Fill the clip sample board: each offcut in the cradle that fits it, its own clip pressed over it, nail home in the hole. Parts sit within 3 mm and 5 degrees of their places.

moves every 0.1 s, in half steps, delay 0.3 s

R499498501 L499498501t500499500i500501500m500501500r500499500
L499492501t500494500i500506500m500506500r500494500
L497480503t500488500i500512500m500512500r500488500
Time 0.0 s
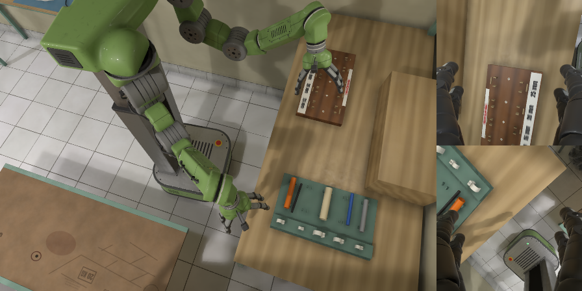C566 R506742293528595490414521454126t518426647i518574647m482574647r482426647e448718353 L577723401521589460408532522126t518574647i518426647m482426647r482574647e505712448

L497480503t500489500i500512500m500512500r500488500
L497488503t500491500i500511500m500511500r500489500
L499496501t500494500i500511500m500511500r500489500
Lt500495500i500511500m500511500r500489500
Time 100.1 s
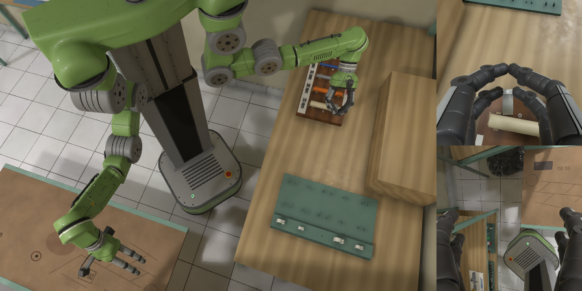C566 R406741259513595473406521528126t518426647i518574647m482574647r482426647e407715344 L597745392487576436402501521000t518505646i518492646m482485646r482512647e529697418

hold
Le499522499
Le494524497
L496498501
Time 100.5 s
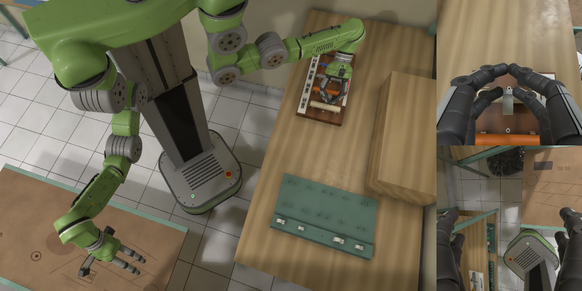C566 R406741259513595473406521528126t518426647i518574647m482574647r482426647e407715344 L594749405480576439405501532000t518505646i518492646m482485646r482512647e533695423

hold
hold
hold
hold
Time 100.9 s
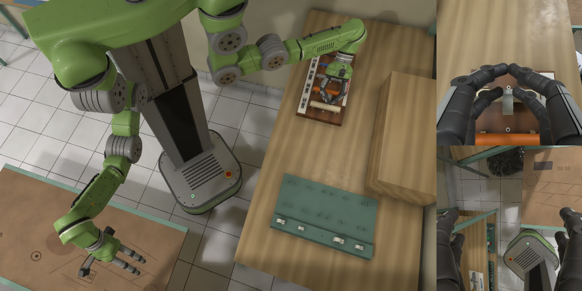C566 R406741259513595473406521528126t518426647i518574647m482574647r482426647e407715344 L594749405478577440406500534000t518505646i518492646m482485646r482512647e533697422

L497498500
hold
hold
L497498500
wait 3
L493510490
L489522480500502500500
L490532484500504500500
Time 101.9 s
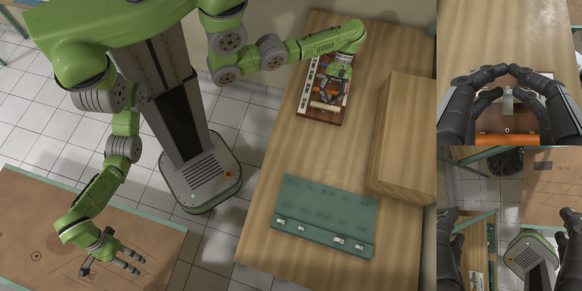C566 R406741259513595473406521528126t518426647i518574647m482574647r482426647e407715344 L593749405478577440406500534000t518505646i518492646m482485646r482512647e533697422

L496534496
L499532501
L499526501
L497518503
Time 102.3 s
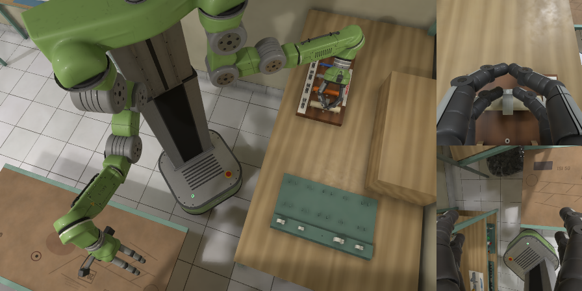C566 R406741259513595473406521528126t518426647i518574647m482574647r482426647e407715344 L592754402477577440406500535000t518505646i518492646m482485646r482512647e532700421

L496512501
hold
hold
L499498501
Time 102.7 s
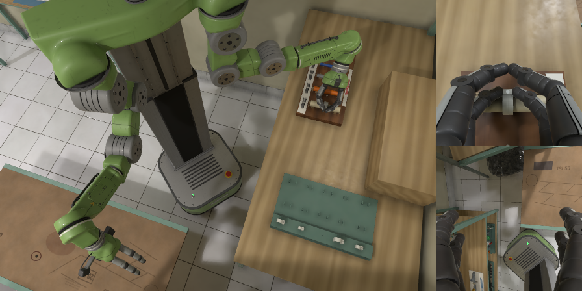C566 R406741259513595473406521528126t518426647i518574647m482574647r482426647e407715344 L592759402477577440406500535000t518505646i518492646m482485646r482512647e532704421

hold
hold
hold
hold
